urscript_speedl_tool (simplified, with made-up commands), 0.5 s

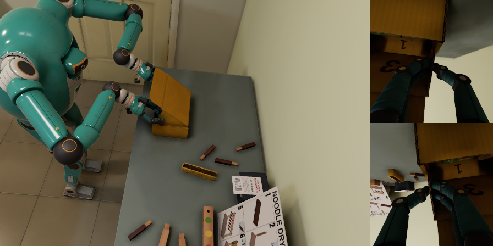R -3 989 824, 84 54 -6, 12 -7 99, 0, tips 0 -9 145, 12 5 145, -12 7 146. L 12 989 1038, 86 51 -5, 2 6 100, 0, tips 0 8 145, 12 -5 146, -12 -8 146. Base. Camera 1956, 8 77 63, 100 -10 0

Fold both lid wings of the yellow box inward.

right: speedl(in_tool([-0.024, 0.002, -0.004, 0.02, 0.15, 0.00]), a=5)
right: rq_move(255)
right: set_thumb([0.000, 0.000, 0.000])
right: set_index([0.000, 0.000, 0.000])
right: set_middle([0.000, 0.000, 0.000])
left: speedl(in_tool([-0.041, -0.003, -0.006, -0.02, 0.23, 0.00]), a=5)
left: rq_move(254)
left: set_thumb([0.000, 0.000, 0.000])
left: set_index([0.000, 0.000, 0.000])
left: set_middle([0.000, 0.000, 0.000])
set_base([0.000, 0.000, 0.000])
